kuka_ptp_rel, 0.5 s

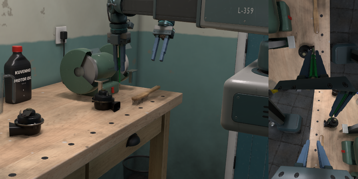R joints 40 164 164 23 -109 54, 606 -524 1076, -1 50 -87, 100 0 -1, 24. L joints -38 206 216 5 -86 130, 697 -369 1046, 0 -11 -99, -100 -3 0, 14. Torso joints 795. Camera 13 922 1289, 42 -88 -22, -90 -44 4

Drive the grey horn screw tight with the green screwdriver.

L: PTP_REL {A1 0.11, A2 10.3, A3 10.0, A4 -4.40, A5 -3.92, A6 32.95}
L: GRIP(0.0)
